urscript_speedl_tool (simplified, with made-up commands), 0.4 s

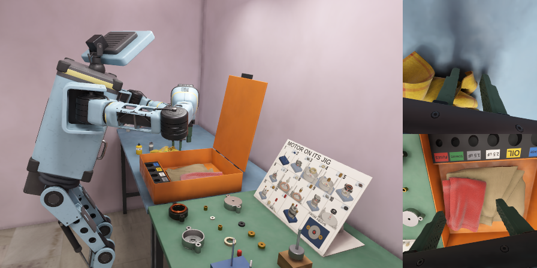R -63 381 1250, 0 100 0, -52 0 85, 81. L -133 624 1749, 1 100 0, 99 -1 15, 34. Base. Camera 642, 1 28 96, 100 -5 0

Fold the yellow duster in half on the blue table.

right: speedl(in_tool([0.000, 0.000, 0.000, 0.00, 0.00, 0.00]), a=5)
right: rq_move(67)
left: speedl(in_tool([0.001, 0.000, 0.000, 0.00, 0.00, 0.00]), a=5)
left: rq_move(199)
set_base([0.000, 0.000, 0.000])
